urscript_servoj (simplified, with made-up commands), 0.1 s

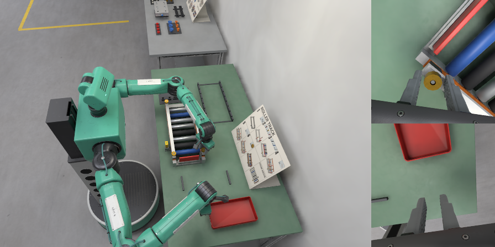R joints 91 80 -80 110 -86 100 -149, 488 -479 190, 0 0 -100, -2 -100 0, 22. L joints 87 2 -89 77 87 -90 -75, 588 -112 106, 0 0 -100, -50 86 0, 36. Torso joints 612. Base. Camera 312 -827 1350, 13 59 -80, 98 -18 3
right: servoj([1.5843, 1.3983, -1.4001, 1.9124, -1.5070, 1.7407, -2.5995])
right: rq_move(203)
left: servoj([1.5244, 0.0323, -1.5477, 1.3441, 1.5201, -1.5771, -1.3033])
left: rq_move(171)
set_torso([0.612])
set_base([0.000, 0.000, 0.0000])

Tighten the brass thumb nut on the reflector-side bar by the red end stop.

right: servoj([1.5856, 1.3977, -1.3992, 1.9121, -1.5062, 1.7425, -2.5990])
left: servoj([1.5129, 0.0310, -1.5294, 1.3429, 1.5055, -1.5919, -0.8119])
